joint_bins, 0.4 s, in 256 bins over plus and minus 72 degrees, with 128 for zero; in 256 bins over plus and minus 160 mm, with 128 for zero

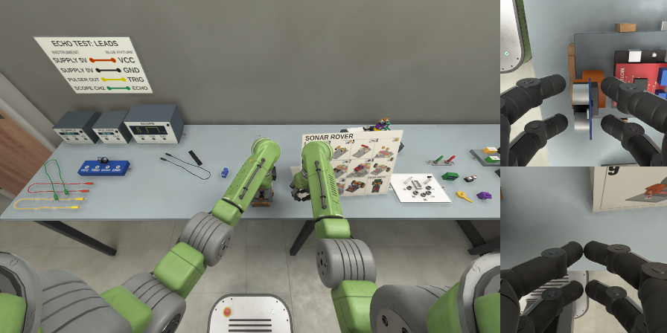R joints 1 -15 78 35 42 -122 130, 513 -209 901, 0 0 -100, 0 -100 0, 0, tips 19 -8 146, 18 8 147, -18 9 147, -18 -8 147. L joints -29 13 50 35 42 -123 -112, 526 -47 896, -2 1 -100, 100 -6 -2, 27, tips 18 21 146, 18 -22 147, -18 -21 146, -18 23 146. Torso joints 764. Base. Head 0 52. Camera 109 -1 1604, 62 0 -79, 0 -100 0

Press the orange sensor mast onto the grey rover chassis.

128 128 128 128 128 128 128 0 128 128 128 128 128 128 128 128 128 128 128 128 128 127 131 128 130 125 130 81 128 134 128 128 123 128 128 123 128 128 132 128 128 128 128 128 128 128
